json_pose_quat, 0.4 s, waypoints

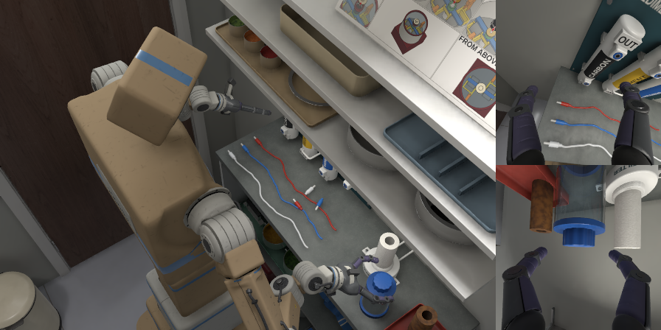R 390 -435 186, 82 -34 -45, 39 92 0, 99, tips 0 -58 147, 0 57 147. L 461 299 187, 79 -7 -61, 20 -91 36, 126, tips 0 75 146, 0 -74 147. Base. Camera -215 -782 1556, 31 52 -80, 83 -56 -4
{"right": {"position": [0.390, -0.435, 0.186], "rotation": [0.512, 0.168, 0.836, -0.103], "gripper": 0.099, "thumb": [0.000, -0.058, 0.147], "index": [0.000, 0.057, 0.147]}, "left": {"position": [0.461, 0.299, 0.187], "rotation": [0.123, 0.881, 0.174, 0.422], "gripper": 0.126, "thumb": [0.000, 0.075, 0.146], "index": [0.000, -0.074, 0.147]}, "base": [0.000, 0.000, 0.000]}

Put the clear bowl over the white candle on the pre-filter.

{"right": {"position": [0.390, -0.436, 0.125], "rotation": [0.512, 0.168, 0.836, -0.102], "gripper": 0.074, "thumb": [0.000, -0.050, 0.146], "index": [0.000, 0.039, 0.147]}}
